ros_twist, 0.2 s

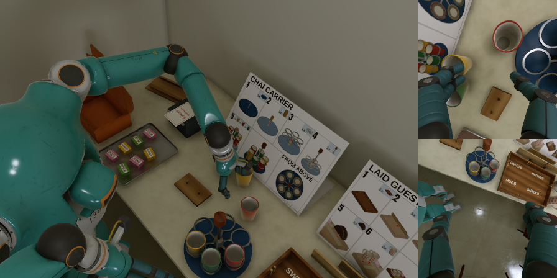R 306 -206 1109, 33 26 -91, 90 -38 22, 126, tips 0 -75 146, 12 74 147, -12 74 147. L 490 204 853, 24 3 -97, -35 -93 -12, 81, tips 0 50 145, 12 -49 147, -12 -49 147. Base. Camera 476 -507 1894, -6 64 -76, 99 11 1

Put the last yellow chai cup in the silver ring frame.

right_twist: {linear: {x: 0.000, y: 0.000, z: 0.000}, angular: {x: 0.00, y: 0.00, z: 0.00}}
right_gripper: {position: 0.126}
right_thumb: {thumb_x: 0.000, thumb_y: 0.000, thumb_z: 0.000}
right_index: {index_x: 0.000, index_y: 0.000, index_z: 0.000}
right_middle: {middle_x: 0.000, middle_y: 0.000, middle_z: 0.000}
left_twist: {linear: {x: 0.053, y: 0.211, z: 0.011}, angular: {x: -0.46, y: -0.19, z: -0.36}}
left_gripper: {position: 0.082}
left_thumb: {thumb_x: 0.000, thumb_y: 0.000, thumb_z: 0.000}
left_index: {index_x: 0.000, index_y: 0.000, index_z: 0.000}
left_middle: {middle_x: 0.000, middle_y: 0.000, middle_z: 0.000}
cmd_vel: {linear: {x: 0.000, y: 0.000}, angular: {z: 0.00}}
